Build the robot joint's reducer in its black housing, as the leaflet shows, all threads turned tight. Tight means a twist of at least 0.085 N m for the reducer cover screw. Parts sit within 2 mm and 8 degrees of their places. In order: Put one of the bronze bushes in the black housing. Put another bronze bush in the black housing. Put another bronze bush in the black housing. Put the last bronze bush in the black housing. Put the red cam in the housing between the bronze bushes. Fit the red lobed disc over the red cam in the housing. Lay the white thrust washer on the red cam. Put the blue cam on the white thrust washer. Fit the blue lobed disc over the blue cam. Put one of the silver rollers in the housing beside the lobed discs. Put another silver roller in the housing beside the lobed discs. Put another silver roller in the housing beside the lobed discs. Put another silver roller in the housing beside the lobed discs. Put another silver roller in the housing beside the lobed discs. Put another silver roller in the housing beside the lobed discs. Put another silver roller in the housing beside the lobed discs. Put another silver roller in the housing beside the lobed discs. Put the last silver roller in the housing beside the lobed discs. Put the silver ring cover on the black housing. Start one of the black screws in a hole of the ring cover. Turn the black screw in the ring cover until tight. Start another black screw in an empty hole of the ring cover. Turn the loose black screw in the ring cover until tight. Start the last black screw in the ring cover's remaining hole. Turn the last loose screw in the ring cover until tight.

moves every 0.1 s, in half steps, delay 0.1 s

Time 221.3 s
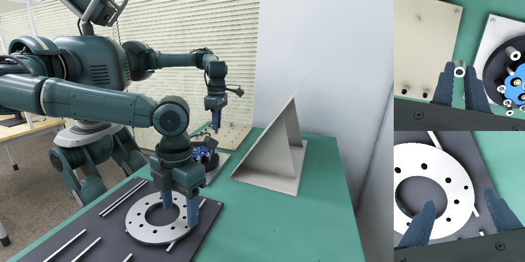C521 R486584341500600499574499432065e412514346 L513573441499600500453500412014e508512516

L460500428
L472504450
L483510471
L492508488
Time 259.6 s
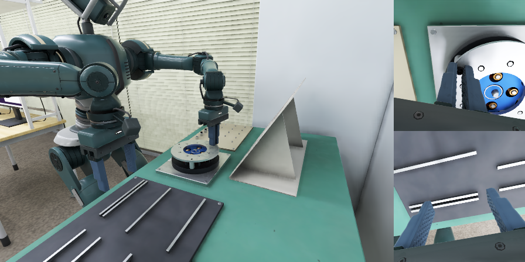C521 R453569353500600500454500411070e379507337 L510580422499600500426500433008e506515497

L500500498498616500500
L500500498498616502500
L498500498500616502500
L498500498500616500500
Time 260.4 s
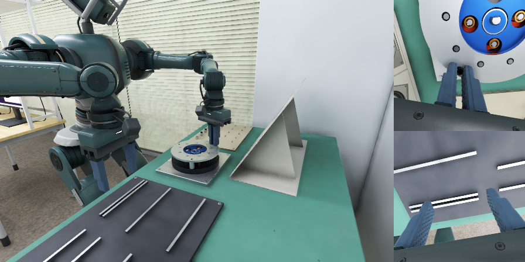C521 R453569353500600500454500411070e379507337 L511580422500600500440500580008e506515496

L498500498500616502500
L498500498500616502500
L498500498500616500500
L498500498498616500500
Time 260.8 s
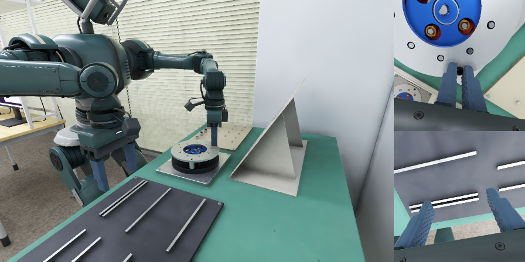C521 R453569353500600500454500411070e379507337 L511580422499600500519500598008e506515496

L498500498498616502500
L498500500500616502500
L498500500500600500510
L498500500500524500506
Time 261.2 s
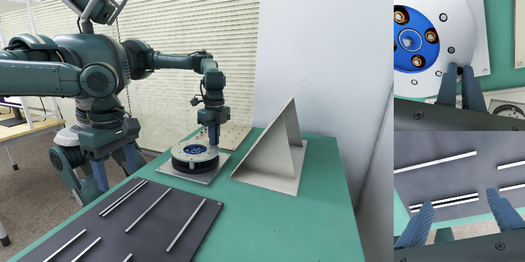C521 R453569353500600500454500411070e379507337 L511580422499600500579501561008e506515496

L500500500500440500500
L502500500500394500500e500496498
L500500500500386500500
L500500500500384500500
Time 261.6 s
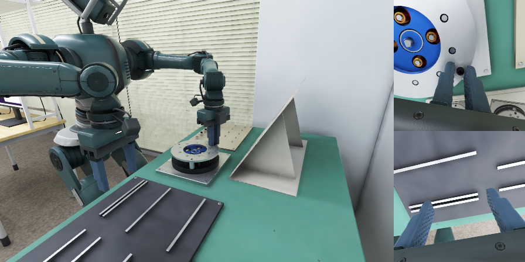C521 R453569353500600500454500411070e379507337 L510580422499600500573501568014e506514496

L500500500500384500500
L502500500500382500500
L500500500500384500500
L500502500500386500500
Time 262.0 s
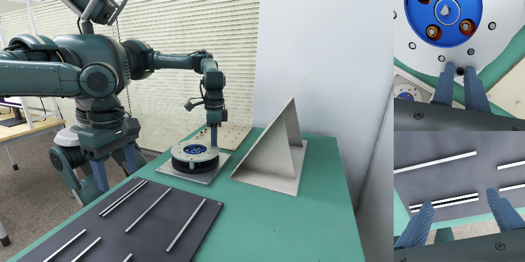C521 R453569353500600500454500411070e379507337 L511580422499600500498500600014e506514496

L500500500500384500500
L500500500500382500500
L500500500500384500500
L500500500500384500500e500494498
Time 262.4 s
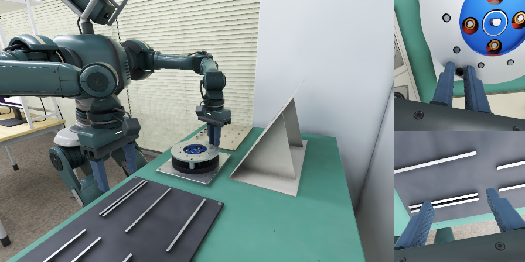C521 R453569353500600500454500411070e379507337 L511580422499600500432500573014e506515496

L500500500500384500500
L500500500500384500500
L500500500500384500500
L500500500500384500500
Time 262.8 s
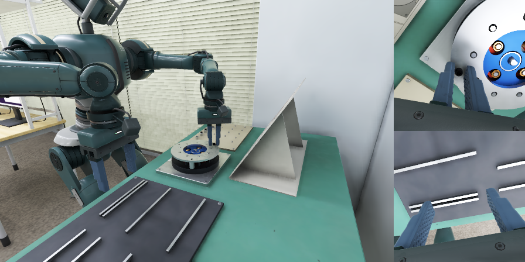C521 R453569353500600500454500411070e379507337 L510580422499600499401499489014e506515496

L500500500500384500500
L500500500502386500500
L500500500502384500500
L500500500500384498500
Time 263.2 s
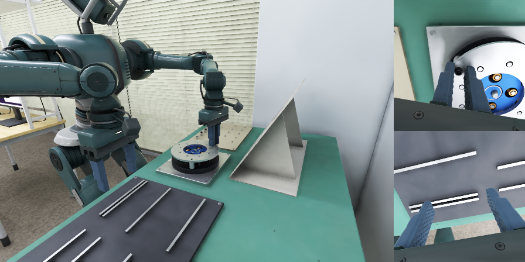C521 R453569353500600500454500411070e379507337 L511580422499600499441499419014e506515497

L500500500500384498500
L500500500500384500500
L500500500500384500500
L500500500500384500500
